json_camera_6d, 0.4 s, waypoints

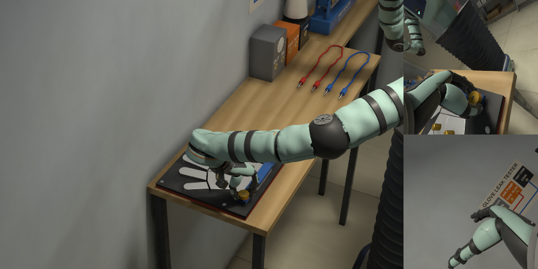R 305 -481 1646, -90 13 -42, -42 -50 76, 81, tips 13 -10 103, 18 89 104, 3 89 105. L 102 146 1543, 2 80 60, -88 30 -37, 25, tips 13 -21 105, 20 -58 105, 5 -58 105. Base. Camera 1096, -2 -80 -60
{"right": {"position": [0.305, -0.481, 1.646], "rotation": [0.114, -0.855, -0.506, -0.420, -0.503, 0.755], "gripper": 0.081, "thumb": [0.013, -0.010, 0.103], "index": [0.018, 0.089, 0.104], "middle": [0.003, 0.089, 0.105]}, "left": {"position": [0.102, 0.146, 1.543], "rotation": [0.477, 0.520, -0.708, -0.879, 0.304, -0.369], "gripper": 0.025, "thumb": [0.013, -0.021, 0.105], "index": [0.020, -0.058, 0.105], "middle": [0.005, -0.058, 0.105]}, "base": [0.000, 0.000, 0.000]}

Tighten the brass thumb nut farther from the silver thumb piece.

{"right": {"position": [0.304, -0.481, 1.646], "rotation": [0.114, -0.855, -0.505, -0.420, -0.502, 0.756], "gripper": 0.081, "thumb": [0.013, -0.010, 0.103], "index": [0.018, 0.089, 0.104], "middle": [0.003, 0.089, 0.105]}, "left": {"position": [0.102, 0.146, 1.543], "rotation": [0.392, 0.547, -0.740, -0.920, 0.255, -0.298], "gripper": 0.006, "thumb": [0.015, -0.048, 0.094], "index": [0.018, -0.044, 0.101], "middle": [0.005, -0.045, 0.100]}, "base": [0.000, 0.000, 0.000]}
